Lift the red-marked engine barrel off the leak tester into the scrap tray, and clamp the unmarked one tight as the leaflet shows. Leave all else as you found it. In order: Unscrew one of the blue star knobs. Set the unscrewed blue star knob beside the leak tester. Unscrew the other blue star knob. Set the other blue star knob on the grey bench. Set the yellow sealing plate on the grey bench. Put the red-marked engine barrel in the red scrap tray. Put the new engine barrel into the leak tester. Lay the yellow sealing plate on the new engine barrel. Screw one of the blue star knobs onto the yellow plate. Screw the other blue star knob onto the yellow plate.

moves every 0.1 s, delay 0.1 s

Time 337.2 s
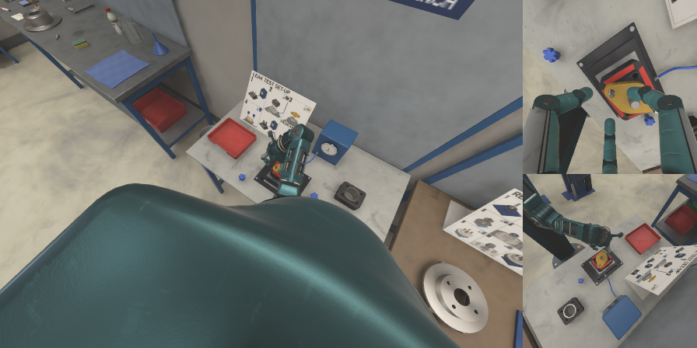C565 R525677347499600500598501480059t500462652i533519653m467519652e521633282

R525493500500506500500
R512496500
hold
hold
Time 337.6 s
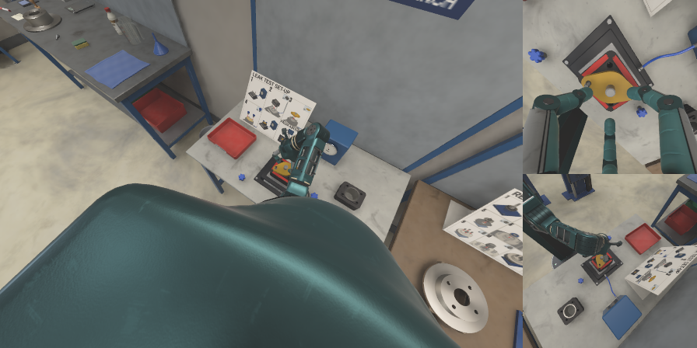C565 R532675347499600500597501475059t500462652i533519653m467519652e524632283

hold
hold
R501508501t500505500i495497500m504498501
R501515501500500499500t500511500i490494500m509495501
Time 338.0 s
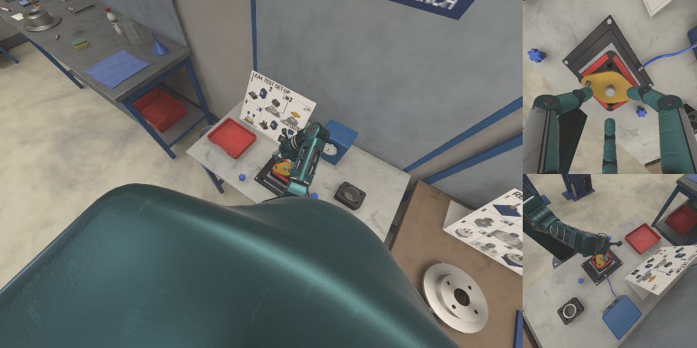C565 R532677347499600500597501475057t500463652i532518653m468519652e524632283

R501519500t500512500i489494500m510494500
R500519500t500512500i489494500m511494500
R500517500t500512500i489494500m511494500
R500514500500500500500t500511500i490494500m511494500
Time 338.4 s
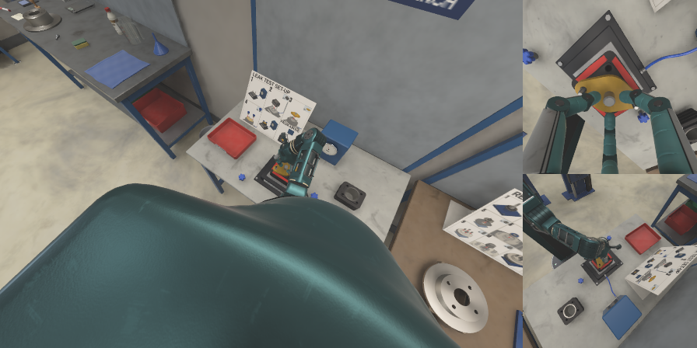C565 R532685347500600500597500475027t500479652i519511653m480511653e524633282

R500508500t500504498i494496497m506497497
Rt500513493i483490489m517490489
Rt500524485i471483477m528484478
Rt500531480i465479469m534480470
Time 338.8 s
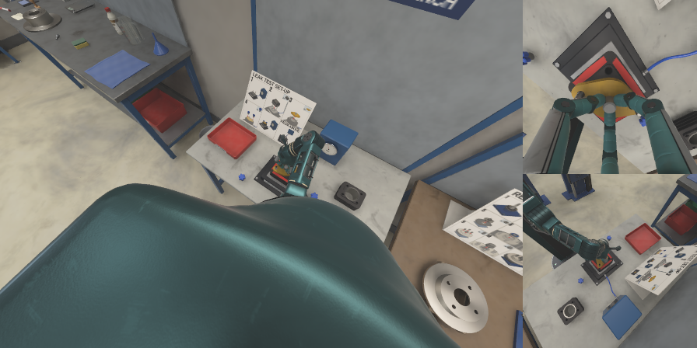C565 R532687347500600500597500475014t500484651i513507651m487507650e524633282

Rt500530480
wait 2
R500498500
R500491500
R500484500
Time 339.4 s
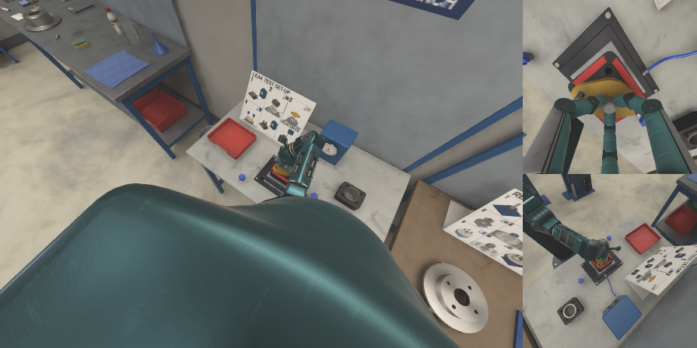C565 R532686347500600500597500475013t500485651i512507650m487507650e524633282

R500480500
R500478500
R500478500
R500482500
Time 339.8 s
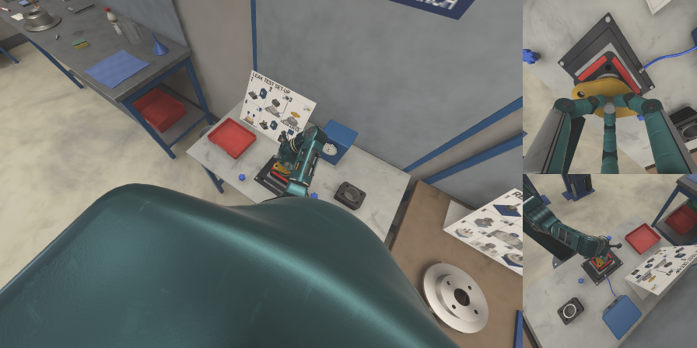C565 R532678347500600500597500475013t500485651i512507650m487507650e524632283

R500490500
hold
hold
R506499490500503500500
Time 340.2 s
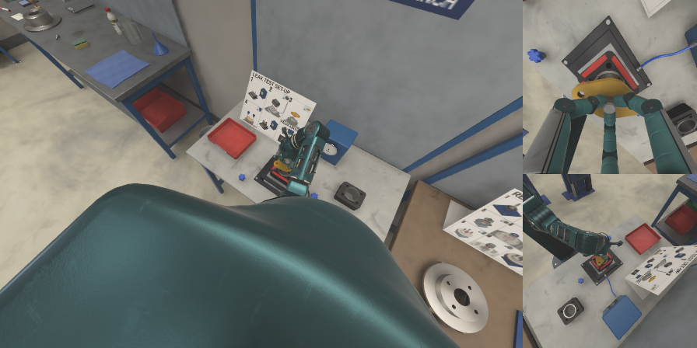C565 R532674347500600500597500475013t500485651i512507650m487507650e524632283

R513499478500506500500
R521503466500510500500
R527508459500513500500
R528516456500514500500i466480470m533480472
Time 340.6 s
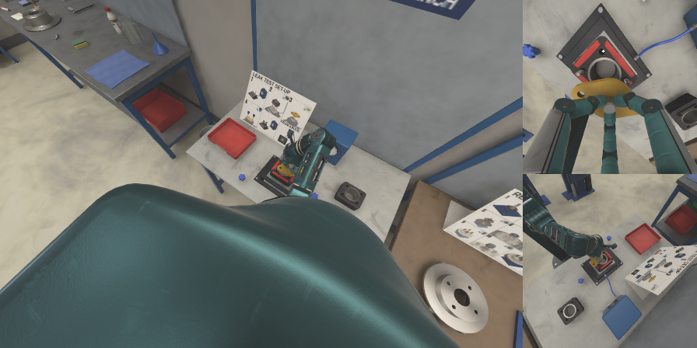C565 R539675336500600500593500464013t500485651i512507650m487507650e525637272

R527523458500514500500
R525528460500514500500
R525530461500514500500
R525532461499514500500
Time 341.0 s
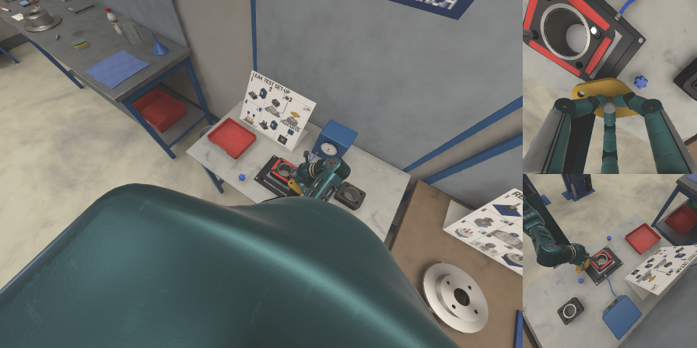C565 R551686318499600501583501445013t500485651i512507650m487507650e522641258

R525532461499514499500
R524531462500514499500
R524530462500514499500i466479470m532480472
R523529464500514499500i467479470m532480472
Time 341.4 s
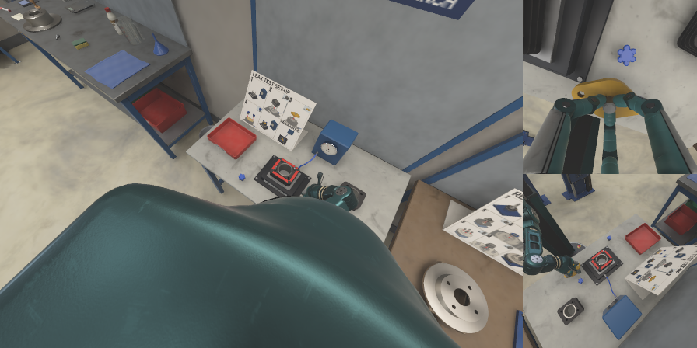C565 R562700301500600501569501428013t500485651i512507650m487507650e519642250

R521527467500512499500i467479470m532480472
R514523478499508499500i467479470m532480472
R507518490i467479470m532480472
R502513498500501500500t500530480i467479470m532480472
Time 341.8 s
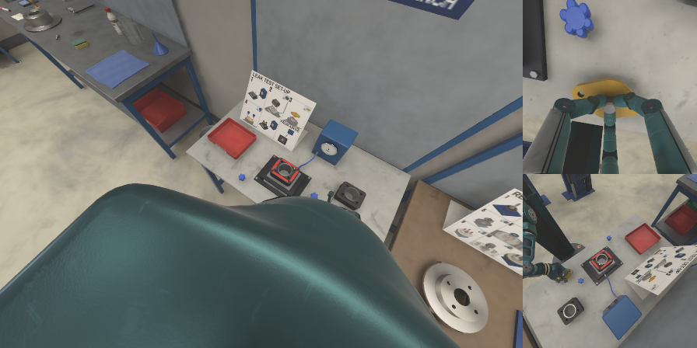C565 R569712289500600501558501418013t500485651i512507650m487507650e520642249

R500510500i467479470m532480472
R500505500i467479470m532480472
Ri467479470m532480472
Ri467479470m532480473
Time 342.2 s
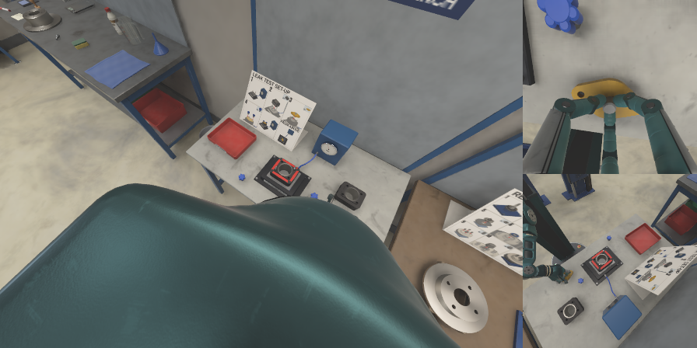C565 R570716289500600501557501418013t500485651i512507650m487507650e521642249

Ri467479470m532480473
Ri467479470m532480473
Ri467479470m532480473
R500501500t500523486i473483479m525484481
Rt500508496i490494495m509494495
Rt500499500i500500501m500500501
Rt500499500i501500500m499500500
Rt500499500i501501500m499501500
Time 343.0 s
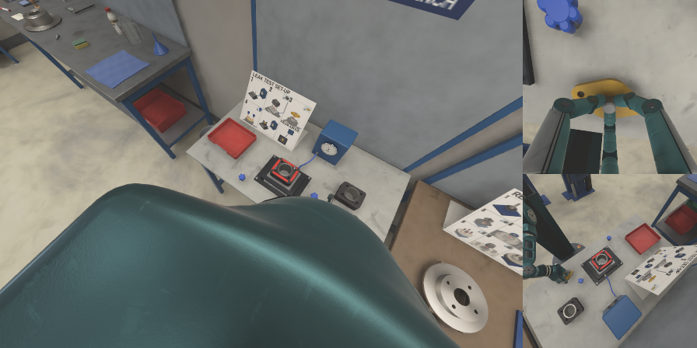C565 R570715289500600501557501418017t500482651i514508651m485508651e521642249

Rt500499499i502501499m499501499
Rt500494500i506504500m495503500
Rt500485501i514508501m487507501
Rt500477501i521512501m480512501
Rt500471501i526515501m474515501
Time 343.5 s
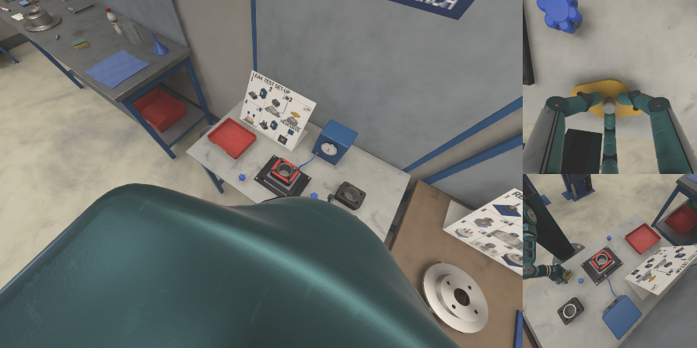C565 R570715289500600501557501418043t500468651i525515651m475514651e521642249

Rt500470499i528516499m471517499
R500501500t500480500i529517497m470517498
Rt500486500i515509499m485509500
Rt500491501i507504501m493504501
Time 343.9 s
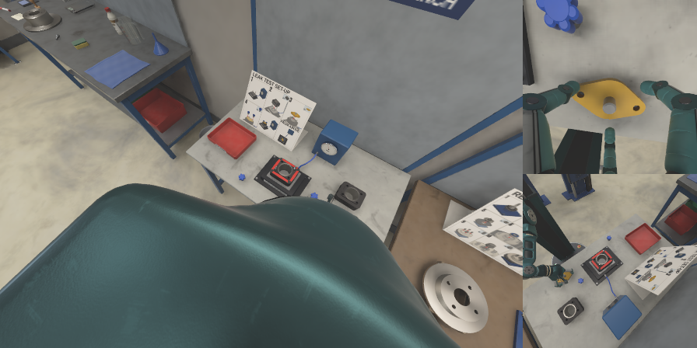C565 R569716289500600501557501418112t500438652i557533650m443533650e520642249

Rt500490501i505503502m495503502
Rt500488501i509505502m491505502
Rt500490500m492505501
Rt500495500
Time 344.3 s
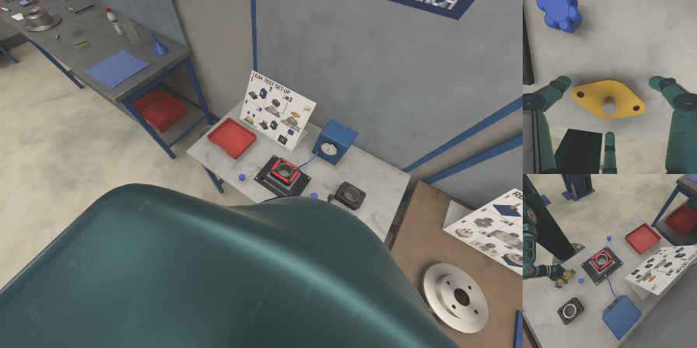C565 R570716289500600501557501418135t500424653i566538652m434538653e521642249

hold
hold
hold
hold
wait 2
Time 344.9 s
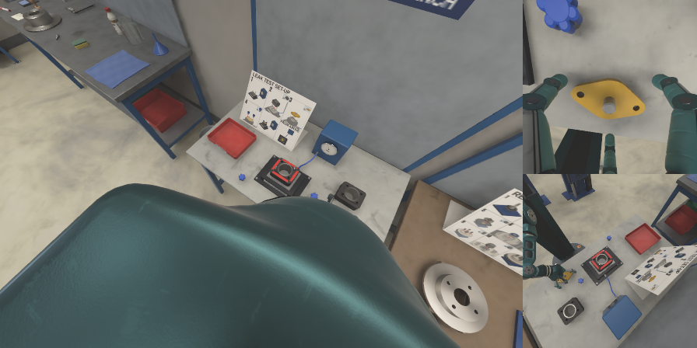C565 R570716289500600501557501418138t500423653i567539652m433539653e520642249

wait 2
R500498500
R500489501
R500477504500499500500
R500466518500497500500
R499460533500495500500
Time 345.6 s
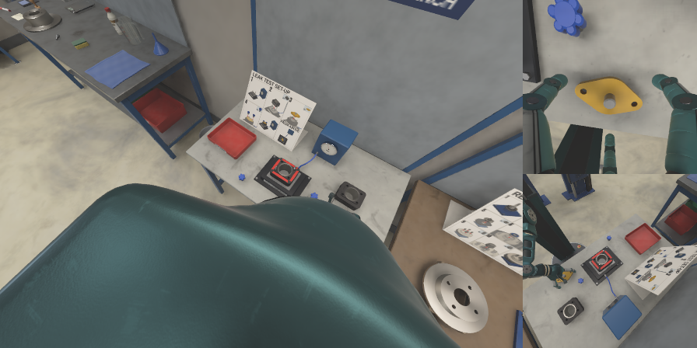C565 R570710290500600501558501418138t500423653i567539652m433539653e520642249

R497458541499494500500
R492460545499493500500
R482468547500493501500
R472477547500493501500
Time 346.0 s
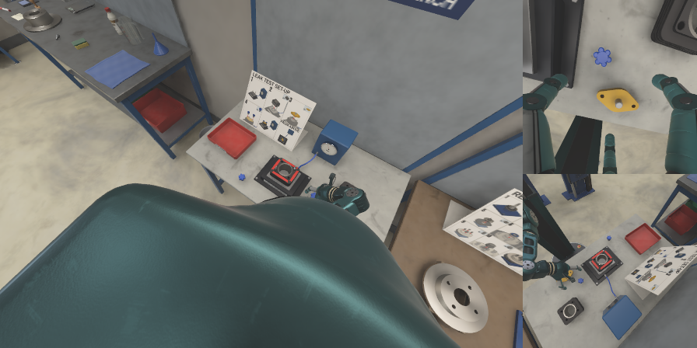C565 R567691309501600500566500425138t500423653i567539652m433539653e526640258

R463487546500493500500
R458494544501493500500
R455499542501494501500
R455500542501494501500
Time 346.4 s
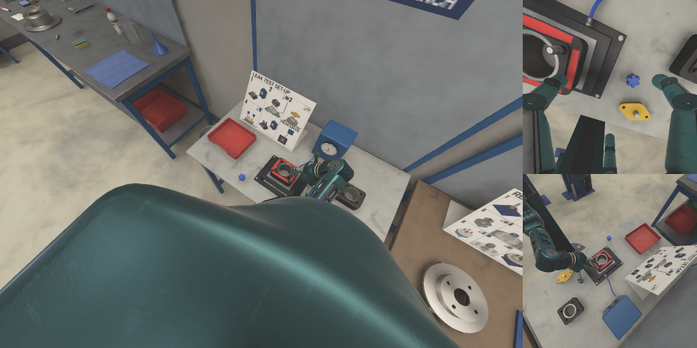C565 R550686329501600500573499432138t500423653i567539652m433539653e524639266

R456501541501494501500
R459501539501494500500
R468501530500496500500
R478500520500497501500
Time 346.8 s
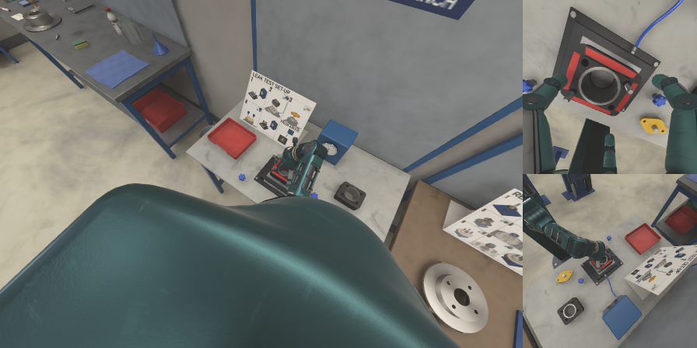C565 R531686346501600499579499439138t500423653i567539652m433539653e520636276

R490500509
R498500502
R500500500501500500500
hold
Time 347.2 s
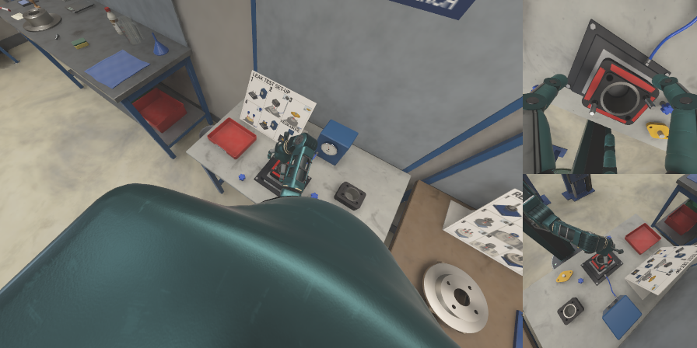C565 R527686350500600499580500440138t500423653i567539652m433539653e520635278

hold
R501508501
R502516501
R501519501
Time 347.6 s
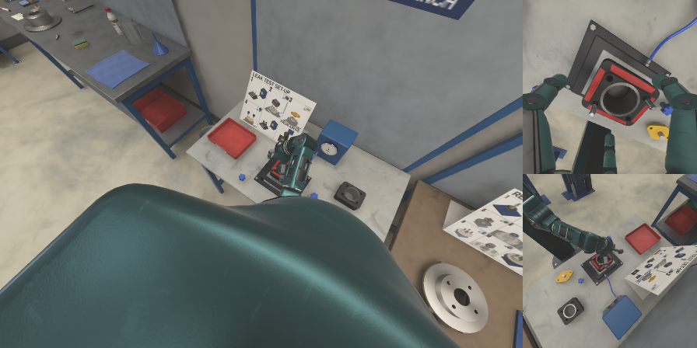C565 R527688350500600500580500440138t500423653i567539652m433539653e520635278

R500519500
R500518500
R500516500
R500509500
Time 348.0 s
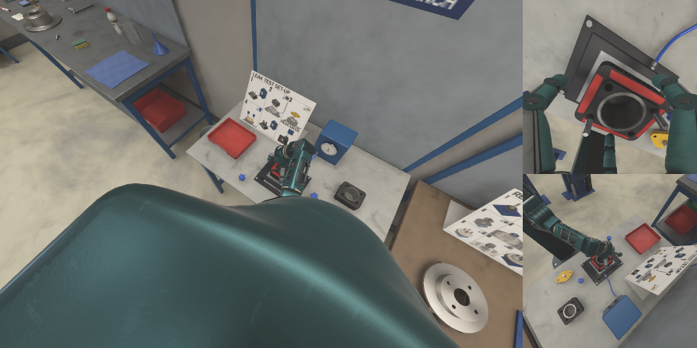C565 R527696350500600499580500440138t500423653i567539652m433539653e520635278

hold
hold
hold
R500499500t500506500i495497500m505497500
Rt500512500i490494500m509495500
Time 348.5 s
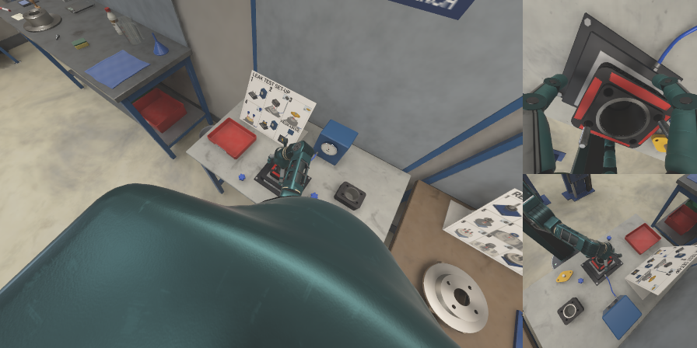C565 R528698350500600500580500440135t500424653i566538653m434538653e520635278

Rt500511500i490494500m510494500
Rt500507500i490494500m510494500
R500501500t500504500i501500500m504497500
Rt500504500i501501500m499501500
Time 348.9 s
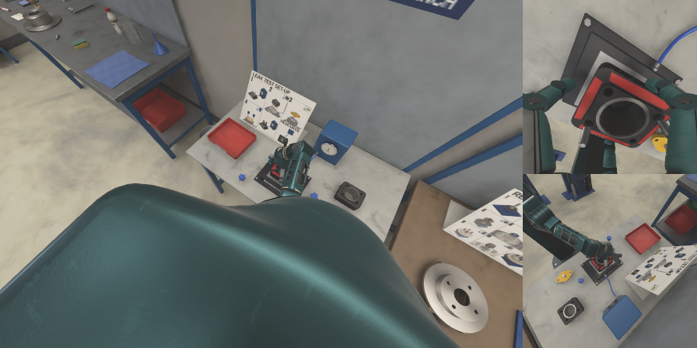C565 R528698350500600500580500440115t500436653i558534652m442533652e520635278

Rt500506500
Rt500507500
Rt500507500
Rt500505500
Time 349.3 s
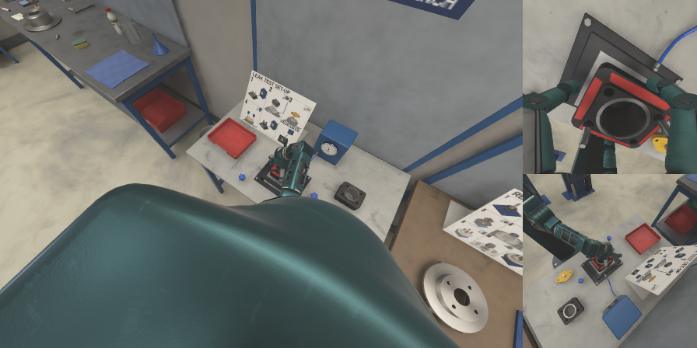C565 R528698350500600500580500440112t500444653i559534652m441534652e520635278

Rt500504500
hold
Rt500502500
Rt500502500
hold
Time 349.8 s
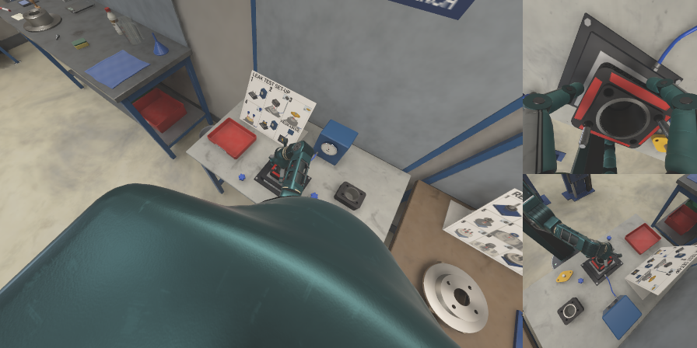C565 R528698350500600500580500440108t500449653i559534652m441534652e520635278

Rt500502500
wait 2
Rt500501500
Rt500492500i495497501m505497501
Rt500504500i479488501m521488501
Rt500520496i462478496m538478496
Rt500533491i449471487m551471487
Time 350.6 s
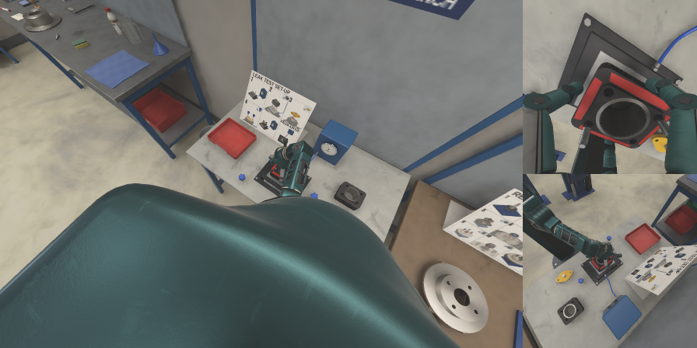C565 R528698350500600500580500440104t500450653i557533653m443533653e520635278

Rt500527492
Ri450471487m550471487
Rt500523494m549472488
Ri451472488
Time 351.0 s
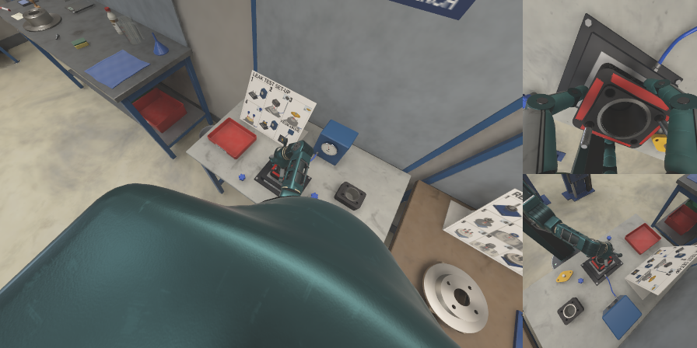C565 R528698350501600500580499440098t500456651i556532653m444532653e520635278

hold
R502499499
R502495499
R502490499i450473488m550473488
